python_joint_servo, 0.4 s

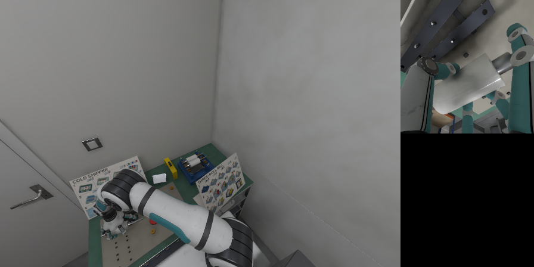R joints -37 66 78 7 37 -139, 532 381 87, -6 5 -100, -98 16 6, 48, tips 0 -32 146, 89 -29 145, 18 26 146, -19 27 146, -90 -29 145. Torso joints 872. Base. Camera 17 143 1033, 67 -44 -60, -55 -83 0
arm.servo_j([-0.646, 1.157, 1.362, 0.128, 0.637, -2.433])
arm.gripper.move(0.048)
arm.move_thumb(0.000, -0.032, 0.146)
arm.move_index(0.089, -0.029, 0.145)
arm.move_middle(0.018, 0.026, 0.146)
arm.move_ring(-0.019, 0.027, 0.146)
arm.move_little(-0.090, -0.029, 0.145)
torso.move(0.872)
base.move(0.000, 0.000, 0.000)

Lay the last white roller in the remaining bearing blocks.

arm.servo_j([-0.580, 1.068, 1.443, 0.217, 0.626, -2.267])
arm.gripper.move(0.034)
arm.move_thumb(0.000, -0.007, 0.133)
arm.move_middle(0.009, 0.008, 0.136)
arm.move_ring(-0.009, 0.007, 0.136)
